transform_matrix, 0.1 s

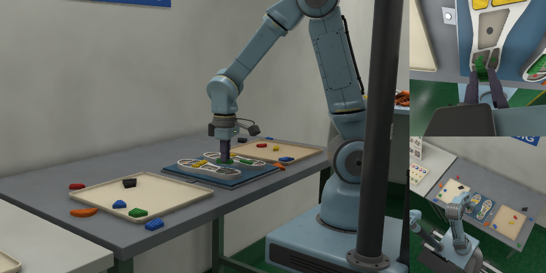R 372 133 74, -1 1 -100, 33 -94 -1, 17. Base. Camera -365 1087 382, 63 -75 -20, -76 -65 0
matrix: 0.944 0.330 -0.007 0.372 0.330 -0.944 0.008 0.133 -0.004 -0.010 -1.000 0.074; gripper: 0.017
base: 0.000 0.000 0.000

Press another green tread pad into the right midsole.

matrix: 1.000 0.022 0.001 0.382 0.022 -1.000 0.002 0.114 0.001 -0.002 -1.000 0.071; gripper: 0.009
